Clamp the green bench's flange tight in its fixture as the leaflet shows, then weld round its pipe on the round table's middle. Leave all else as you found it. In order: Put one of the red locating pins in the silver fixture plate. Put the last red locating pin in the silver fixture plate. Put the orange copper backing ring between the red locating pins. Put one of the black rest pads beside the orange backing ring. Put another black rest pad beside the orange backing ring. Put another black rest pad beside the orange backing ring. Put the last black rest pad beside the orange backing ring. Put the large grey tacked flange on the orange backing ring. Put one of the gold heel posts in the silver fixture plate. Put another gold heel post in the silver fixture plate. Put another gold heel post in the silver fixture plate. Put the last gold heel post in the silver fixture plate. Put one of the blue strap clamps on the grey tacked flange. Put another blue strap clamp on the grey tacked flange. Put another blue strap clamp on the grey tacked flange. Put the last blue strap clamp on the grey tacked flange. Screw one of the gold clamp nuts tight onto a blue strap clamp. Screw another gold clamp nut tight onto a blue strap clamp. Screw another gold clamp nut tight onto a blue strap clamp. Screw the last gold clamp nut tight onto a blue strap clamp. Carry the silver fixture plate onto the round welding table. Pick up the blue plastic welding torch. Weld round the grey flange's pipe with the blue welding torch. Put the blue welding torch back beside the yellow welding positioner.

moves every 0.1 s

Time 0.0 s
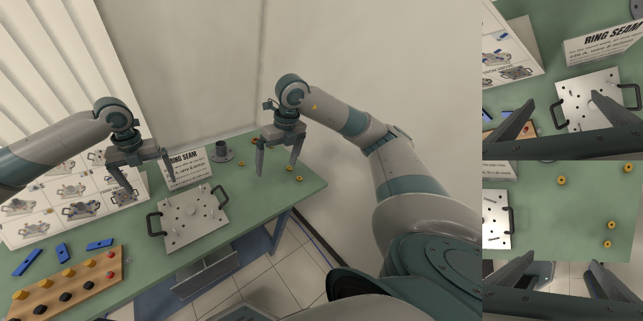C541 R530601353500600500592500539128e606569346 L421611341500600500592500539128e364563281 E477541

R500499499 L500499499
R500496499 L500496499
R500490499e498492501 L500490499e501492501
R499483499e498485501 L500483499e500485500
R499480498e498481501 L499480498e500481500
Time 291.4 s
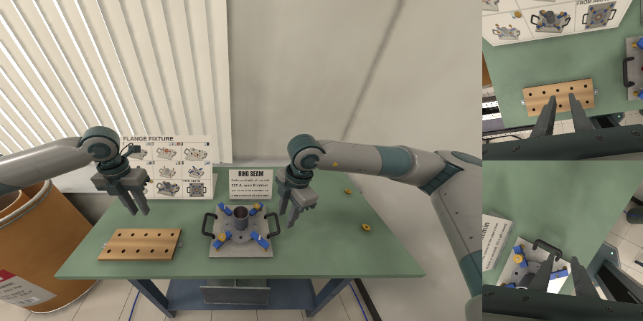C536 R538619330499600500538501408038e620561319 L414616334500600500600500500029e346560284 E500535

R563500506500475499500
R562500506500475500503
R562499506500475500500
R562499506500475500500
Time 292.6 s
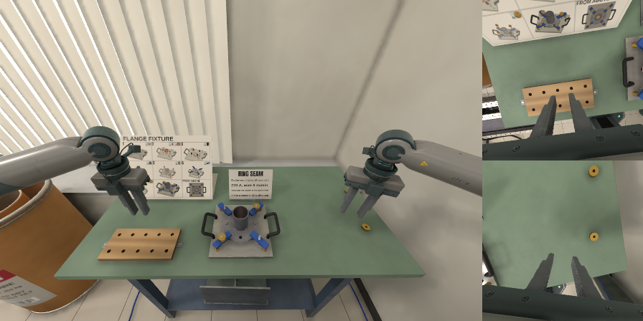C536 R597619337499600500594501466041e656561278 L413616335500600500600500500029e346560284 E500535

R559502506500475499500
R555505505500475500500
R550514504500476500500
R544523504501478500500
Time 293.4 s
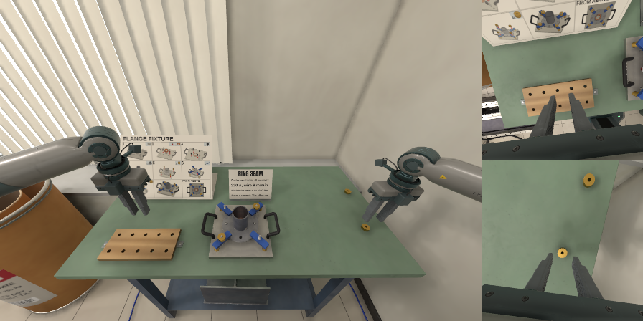C536 R623635341499600499600501502044e661563265 L413616335500600500600500500029e346560284 E500535

R502521499
hold
hold
hold
hold
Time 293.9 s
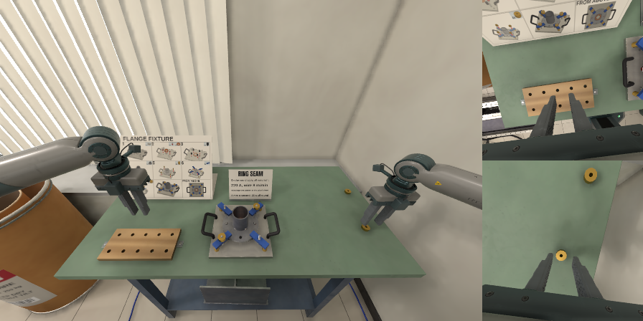C536 R623639341500600500600500502044e661564264 L413616335500600500600500500029e346560284 E500535

hold
hold
R499499499
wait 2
R498504499
R497511499500500500496
R497518499
R498522500500500500496
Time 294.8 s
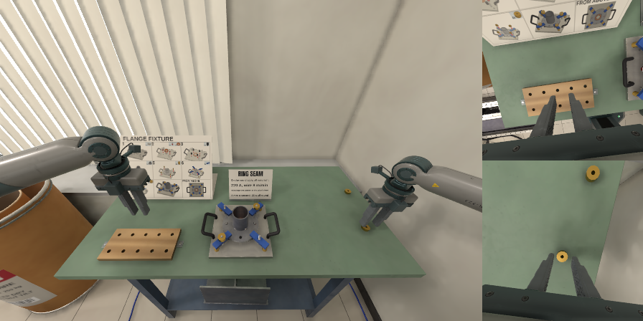C536 R622641340500600500600500502040e661565265 L413616335500600500600500500029e346560284 E500535

R499520500
R499516499
R499510499
hold
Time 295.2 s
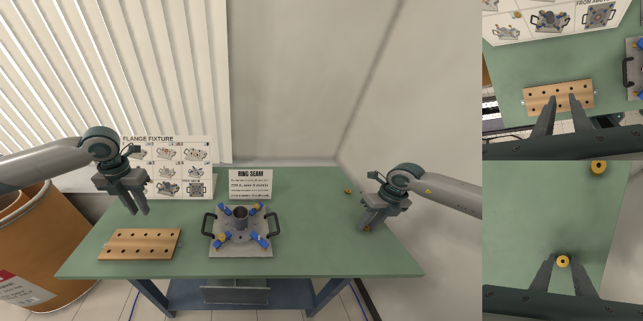C536 R622647341500600500600500502036e660567265 L413616335500600500600500500029e346560284 E500535

hold
R500499499500500500496
R500499499
R500499499500500500468
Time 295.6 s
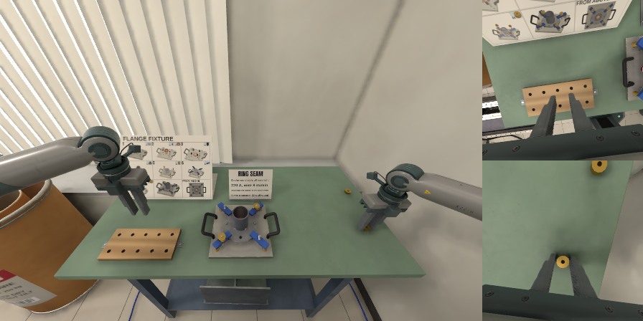C536 R622648341500600500600500502032e660567265 L413616335500600500600500500029e346560284 E500535

hold
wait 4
R500497499
R500491499
R499482499
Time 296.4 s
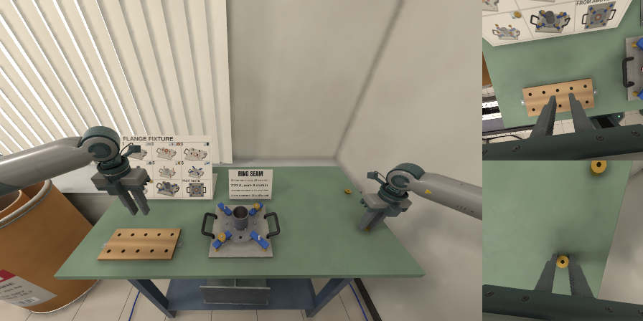C536 R622647341500600500600500502025e660567265 L413616335500600500600500500029e346560284 E500535

R498470499500496500500
R496460499500491500500
R487451497500484500500
R476447496500479500500
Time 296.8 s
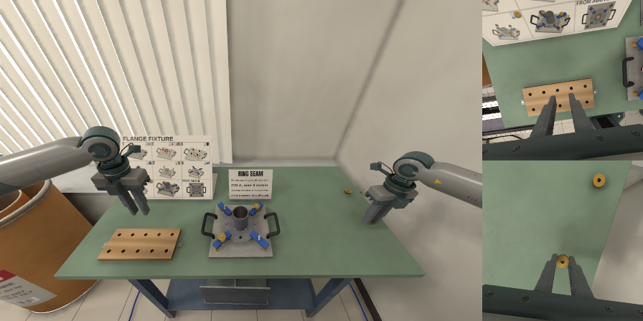C536 R620635340500600500599500513025e660565265 L413616335500600500600500500029e346560284 E500535

R459455493500477500500
R445466491500476500500
R434481489499477500500e487498534
R429491488499478500500e483501540
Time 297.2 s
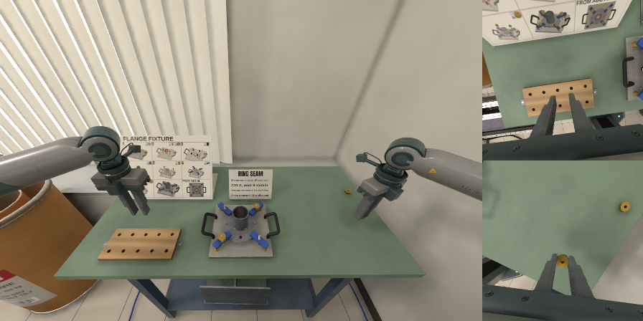C536 R603624338500600500593500538025e658563271 L413616335500600500600500500029e346560284 E500535

R427496488499479500500
R427498487500480500500
R427499487500480501500
R427499487500480501500
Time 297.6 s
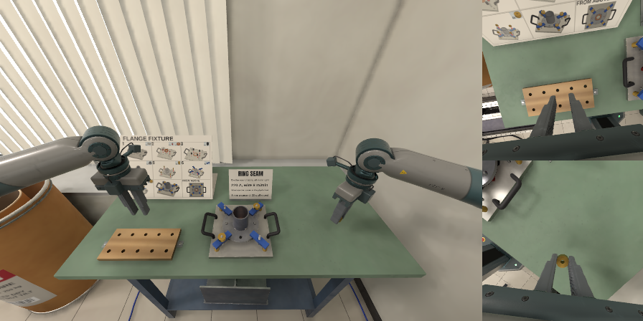C536 R580624334501600500582499557025e652564285 L413615335500600500600500500029e346560284 E500535

R426499487500479501500
R426499488500479501500
R427499488500480500500e451507556
R427499488499480500500e448505555
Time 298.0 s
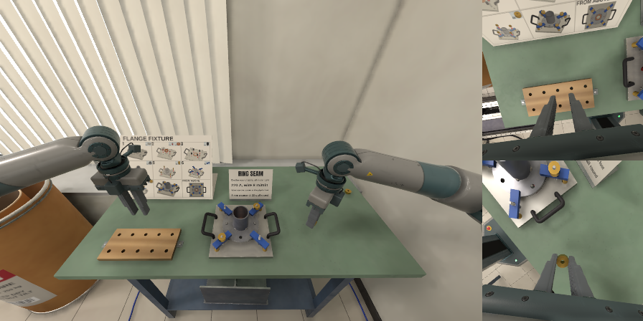C536 R557624331501600500567500574025e639567302 L413616335500600500600500500029e346560284 E500535

R427499487500480500500e444505553
R427499487500480501500e439504550
R427499487500479501500e435504547
R428499488500480501500
